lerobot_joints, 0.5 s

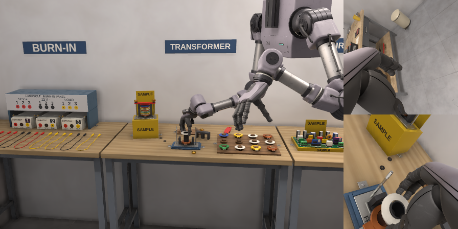R joints -2 0 79 -38 -70 87, 408 -373 84, 2 0 -100, 25 -97 1, 54, tips 14 11 125, 23 80 126, 5 80 125, -11 41 61, -27 39 55. L joints -10 35 139 14 -100 15, 361 395 352, -16 28 -95, -99 -2 16, 96, tips 15 12 123, 26 -105 124, 5 -106 125, -16 -106 122, -40 -102 103. Torso joints 718. Base. Camera 866 1434 686, -20 -95 -26, -98 21 -2
{"right_j1.pos": -1.7, "right_j2.pos": 0.3, "right_j3.pos": 78.7, "right_j4.pos": -38.2, "right_j5.pos": -70.0, "right_j6.pos": 86.8, "right_grip.pos": 56, "right_thumb_x.pos": 14.4, "right_thumb_y.pos": 11.1, "right_thumb_z.pos": 124.9, "right_index_x.pos": 23.5, "right_index_y.pos": 79.8, "right_index_z.pos": 125.5, "right_middle_x.pos": 5.0, "right_middle_y.pos": 79.5, "right_middle_z.pos": 125.1, "right_ring_x.pos": -11.5, "right_ring_y.pos": 40.9, "right_ring_z.pos": 61.0, "right_little_x.pos": -27.4, "right_little_y.pos": 38.7, "right_little_z.pos": 55.0, "left_j1.pos": -9.8, "left_j2.pos": 34.6, "left_j3.pos": 139.0, "left_j4.pos": 14.1, "left_j5.pos": -100.3, "left_j6.pos": 14.8, "left_grip.pos": 100, "left_thumb_x.pos": 15.0, "left_thumb_y.pos": 12.0, "left_thumb_z.pos": 123.1, "left_index_x.pos": 25.9, "left_index_y.pos": -105.4, "left_index_z.pos": 124.4, "left_middle_x.pos": 5.0, "left_middle_y.pos": -106.2, "left_middle_z.pos": 125.3, "left_ring_x.pos": -16.1, "left_ring_y.pos": -106.4, "left_ring_z.pos": 121.7, "left_little_x.pos": -39.7, "left_little_y.pos": -102.0, "left_little_z.pos": 103.2, "t1.pos": 718.4, "forward.pos": 0.0, "left.pos": 0.0, "turn_left.pos": 0.0}

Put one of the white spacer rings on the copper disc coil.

{"right_j1.pos": 0.5, "right_j2.pos": 0.5, "right_j3.pos": 67.1, "right_j4.pos": -40.7, "right_j5.pos": -62.6, "right_j6.pos": 93.3, "right_grip.pos": 40, "right_thumb_x.pos": 14.9, "right_thumb_y.pos": 16.0, "right_thumb_z.pos": 124.9, "right_index_x.pos": 23.6, "right_index_y.pos": 78.2, "right_index_z.pos": 125.4, "right_middle_x.pos": 5.0, "right_middle_y.pos": 77.3, "right_middle_z.pos": 125.4, "right_ring_x.pos": -11.3, "right_ring_y.pos": 40.1, "right_ring_z.pos": 61.6, "right_little_x.pos": -27.1, "right_little_y.pos": 38.8, "right_little_z.pos": 54.9, "left_j1.pos": -9.8, "left_j2.pos": 34.6, "left_j3.pos": 139.0, "left_j4.pos": 14.1, "left_j5.pos": -100.3, "left_j6.pos": 14.8, "left_grip.pos": 100, "left_thumb_x.pos": 15.0, "left_thumb_y.pos": 12.0, "left_thumb_z.pos": 123.1, "left_index_x.pos": 25.9, "left_index_y.pos": -105.4, "left_index_z.pos": 124.4, "left_middle_x.pos": 5.0, "left_middle_y.pos": -106.2, "left_middle_z.pos": 125.3, "left_ring_x.pos": -16.1, "left_ring_y.pos": -106.3, "left_ring_z.pos": 121.7, "left_little_x.pos": -39.7, "left_little_y.pos": -102.0, "left_little_z.pos": 103.2, "t1.pos": 718.5, "forward.pos": 0.1, "left.pos": 0.1, "turn_left.pos": 0.0}
